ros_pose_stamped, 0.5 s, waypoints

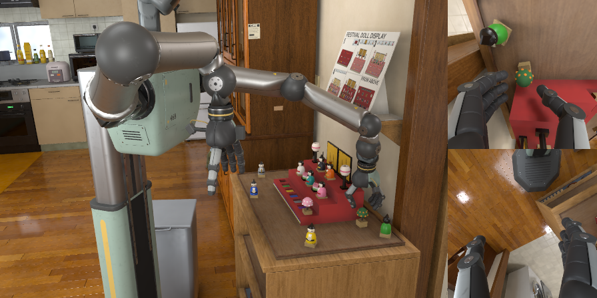R 336 -187 369, 0 0 -100, 0 100 0, 126, tips 0 -75 145, 23 74 147, 0 74 147, -23 74 147. L 656 337 100, -1 22 -98, -93 -35 -7, 49, tips 0 34 145, 23 -33 147, 0 -33 147, -23 -33 147. Base. Camera 675 -1021 727, -35 88 -30, 93 36 -4
right_pose: {position: {x: 0.3364, y: -0.1865, z: 0.3693}, orientation: {x: 0.000, y: -1.000, z: 0.000, w: 0.001}}
right_gripper: {position: 0.1261}
right_thumb: {thumb_x: 0.0000, thumb_y: -0.0753, thumb_z: 0.1451}
right_index: {index_x: 0.0230, index_y: 0.0736, index_z: 0.1467}
right_middle: {middle_x: 0.0000, middle_y: 0.0736, middle_z: 0.1467}
right_ring: {ring_x: -0.0230, ring_y: 0.0736, ring_z: 0.1467}
left_pose: {position: {x: 0.6565, y: 0.3372, z: 0.0999}, orientation: {x: -0.820, y: 0.561, z: 0.066, w: 0.088}}
left_gripper: {position: 0.0492}
left_thumb: {thumb_x: 0.0000, thumb_y: 0.0343, thumb_z: 0.1448}
left_index: {index_x: 0.0230, index_y: -0.0327, index_z: 0.1466}
left_middle: {middle_x: 0.0000, middle_y: -0.0326, middle_z: 0.1470}
left_ring: {ring_x: -0.0230, ring_y: -0.0326, ring_z: 0.1467}
base: {forward: 0.0000, left: 0.0000, turn_left: 0.000}

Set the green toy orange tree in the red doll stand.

right_pose: {position: {x: 0.3365, y: -0.1865, z: 0.3692}, orientation: {x: 0.000, y: -1.000, z: 0.000, w: 0.001}}
left_pose: {position: {x: 0.6550, y: 0.3355, z: 0.0536}, orientation: {x: -0.817, y: 0.565, z: 0.067, w: 0.092}}
left_gripper: {position: 0.0336}
left_thumb: {thumb_x: 0.0000, thumb_y: 0.0261, thumb_z: 0.1448}
left_index: {index_x: 0.0230, index_y: -0.0245, index_z: 0.1466}
left_middle: {middle_x: 0.0000, middle_y: -0.0232, middle_z: 0.1470}
left_ring: {ring_x: -0.0230, ring_y: -0.0234, ring_z: 0.1467}
